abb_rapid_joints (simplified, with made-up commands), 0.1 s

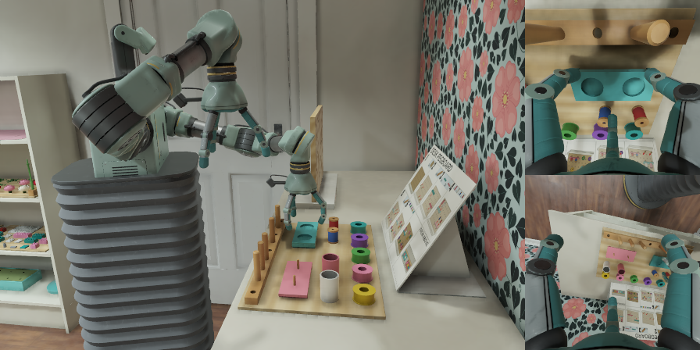R joints 144 77 -106 118 -127 156 104, 304 -411 351, 0 0 -100, 57 82 0, 142, tips 0 -82 147, 71 41 147, -71 41 147. L joints 72 -10 -71 64 108 -125 36, 511 -123 70, 0 0 -100, -23 97 0, 101, tips 0 59 147, 51 -29 147, -51 -29 146. Torso joints 397. Base. Camera 305 -1263 530, 8 96 -26, 99 -10 -5
T_ROB_R: MoveAbsJ [144.1,77.0,-106.5,118.2,-127.4,155.6,104.5], v10, fine, tool0;
T_ROB_R: g_MoveTo 142.1;
T_ROB_R: Set_thumb [0.0,-81.9,146.7];
T_ROB_R: Set_index [70.7,40.8,146.7];
T_ROB_R: Set_middle [-70.7,40.8,146.7];
T_ROB_L: MoveAbsJ [72.0,-9.9,-71.4,63.9,108.0,-125.3,35.7], v10, fine, tool0;
T_ROB_L: g_MoveTo 101.2;
T_ROB_L: Set_thumb [0.0,58.8,146.5];
T_ROB_L: Set_index [50.7,-29.5,146.9];
T_ROB_L: Set_middle [-50.6,-29.0,146.4];
Set_torso [397.0];
Set_base [0.0,0.0,0.0];

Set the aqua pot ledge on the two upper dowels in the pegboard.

T_ROB_R: Set_thumb [0.0,-81.8,146.7];
T_ROB_R: Set_index [70.7,40.8,146.8];
T_ROB_L: MoveAbsJ [70.6,-9.6,-71.5,64.5,105.9,-123.9,35.4], v60, fine, tool0;
T_ROB_L: g_MoveTo 101.6;
T_ROB_L: Set_thumb [0.0,59.0,146.5];
T_ROB_L: Set_index [50.7,-29.5,146.7];
T_ROB_L: Set_middle [-50.8,-29.3,146.4];
Set_base [0.0,0.2,0.0];
